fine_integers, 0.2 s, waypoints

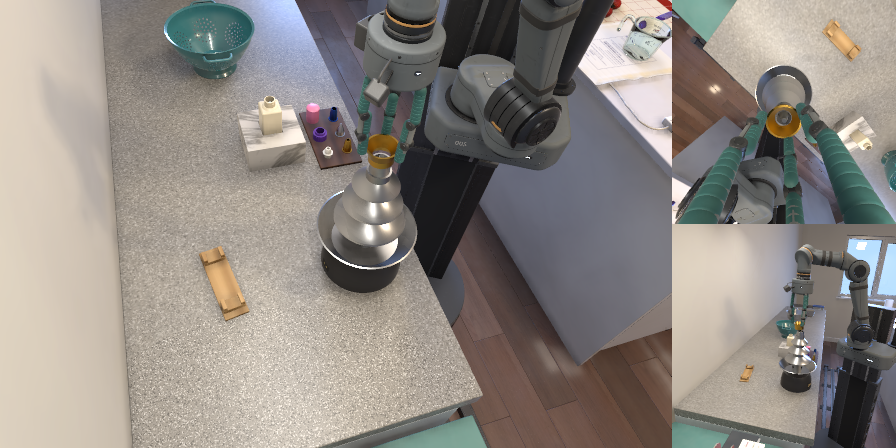R 395 -184 366, 0 0 -100, 49 -87 0, 53. Base. Camera 978 -176 912, -60 -7 -80, -21 97 8
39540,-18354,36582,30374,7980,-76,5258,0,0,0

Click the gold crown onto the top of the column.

38914,-18200,35883,30108,7909,-41,4160,-5,8,-1
